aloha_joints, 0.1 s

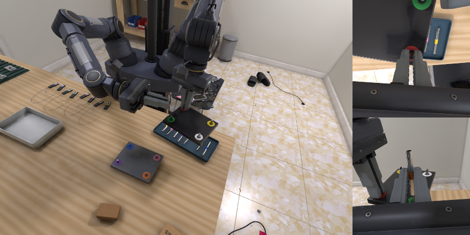R joints -13 75 37 54 51 41 69, 570 298 209, 0 100 0, 100 0 -1, 7. L joints 11 20 3 83 -20 69 -19, 498 344 162, 10 -3 -99, -26 -97 0, 6. Torso joints 424. Camera 967 420 548, -71 -15 -69, -30 95 10
[0.196, 0.341, 0.050, 1.457, -0.342, 1.205, -0.328, 0.05, -0.224, 1.307, 0.638, 0.948, 0.898, 0.708, 1.209, 0.07, 0.424]

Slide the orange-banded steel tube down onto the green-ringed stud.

[0.195, 0.339, 0.050, 1.458, -0.344, 1.203, -0.326, 0.00, -0.246, 1.331, 0.634, 0.917, 0.898, 0.705, 1.218, 0.00, 0.424]
